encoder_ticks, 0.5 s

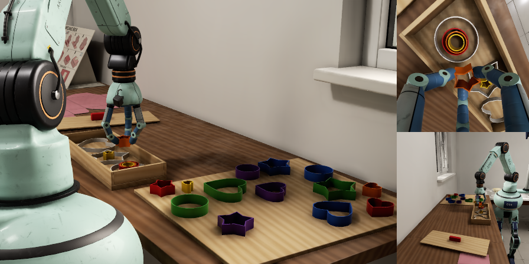R joints 47 30 106 7 41 -76, 315 -351 931, -2 1 -100, 91 41 -1, 28, tips 0 -21 146, 22 13 146, -18 10 145. Torso joints 291. Base. Camera -955 249 1325, 81 -53 -26, -54 -84 0
2580,2384,3258,2129,2512,1178,28,0,-21,146,22,13,146,-18,10,145,291,0,0,2048

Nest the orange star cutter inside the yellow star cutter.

2502,2452,3159,2121,2534,1216,13,0,-16,144,14,7,143,-14,10,144,291,0,0,2048
